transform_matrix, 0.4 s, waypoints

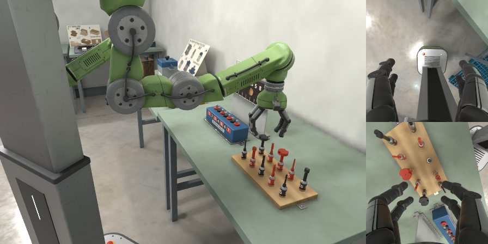R 389 -507 165, -1 0 -100, -43 90 1, 69, tips 18 -47 147, 18 39 147, -18 39 147, -18 -39 147. L 307 83 167, 0 0 -100, 0 -100 0, 126, tips 18 74 147, 18 -74 147, -18 -74 147, -18 74 147. Base. Camera -438 -663 588, 77 46 -44, 52 -86 0
right matrix: -0.905 -0.426 -0.010 0.389 -0.426 0.905 0.005 -0.507 0.007 0.008 -1.000 0.165; gripper: 0.069; thumb: 0.018 -0.047 0.147; index: 0.018 0.039 0.147; middle: -0.018 0.039 0.147; ring: -0.018 -0.039 0.147
left matrix: 1.000 0.000 -0.001 0.307 0.000 -1.000 0.001 0.083 -0.001 -0.001 -1.000 0.167; gripper: 0.126; thumb: 0.018 0.074 0.147; index: 0.018 -0.074 0.147; middle: -0.018 -0.074 0.147; ring: -0.018 0.074 0.147
base: 0.000 0.000 0.000

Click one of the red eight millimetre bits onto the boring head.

right matrix: -0.810 -0.586 -0.005 0.403 -0.586 0.810 0.000 -0.522 0.004 0.003 -1.000 0.164; gripper: 0.050; thumb: 0.018 -0.035 0.147; index: 0.018 0.032 0.147; middle: -0.018 0.032 0.147; ring: -0.018 -0.032 0.147
left matrix: 1.000 0.000 -0.002 0.307 0.000 -1.000 0.001 0.083 -0.002 -0.001 -1.000 0.167
base: 0.000 0.000 -0.001
